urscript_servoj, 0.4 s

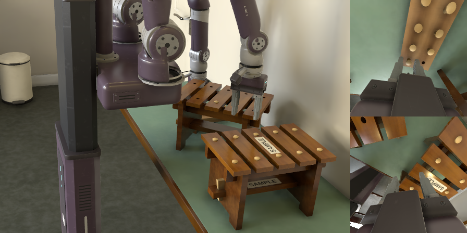R joints 7 -8 59 106 1 22 -54, 320 -219 253, 0 1 -100, 72 -70 0, 56. L joints 19 54 38 84 5 4 -24, 385 301 45, 0 -1 -100, 0 -100 1, 30. Torso joints 839. Base. Camera -352 -1385 842, 33 85 -42, 94 -34 5
servoj([0.1222, -0.1387, 1.0256, 1.8585, 0.0183, 0.3909, -0.9365]) # right
rq_move(102) # right
servoj([0.3356, 0.9416, 0.6589, 1.4626, 0.0853, 0.0766, -0.4229]) # left
rq_move(174) # left
set_torso([0.839])
set_base([0.000, 0.000, 0.0000])

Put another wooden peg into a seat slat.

servoj([0.3331, 0.9561, 0.6556, 1.4572, 0.0718, 0.0693, -0.4071]) # left
set_base([0.000, 0.000, -0.0002])
